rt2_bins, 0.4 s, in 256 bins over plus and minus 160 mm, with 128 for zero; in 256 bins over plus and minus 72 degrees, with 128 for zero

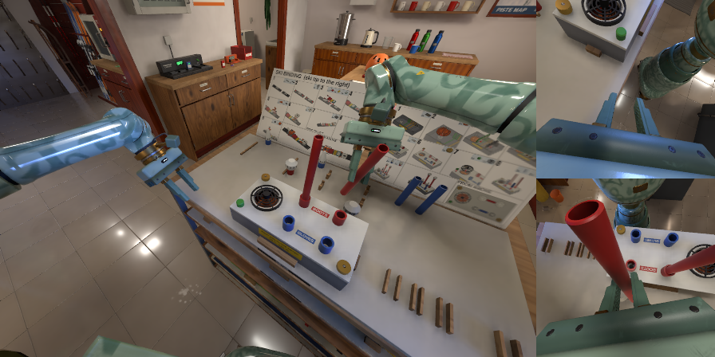R 492 -141 203, -53 7 -85, 8 100 3, 19. L 452 294 111, -12 -53 -84, -98 21 0, 32. Base. Camera 157 14 493, 71 12 -70, 17 -98 0

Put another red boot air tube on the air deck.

0 99 140 152 129 155 102 255 128 128 128 128 128 128 182 128 128 128
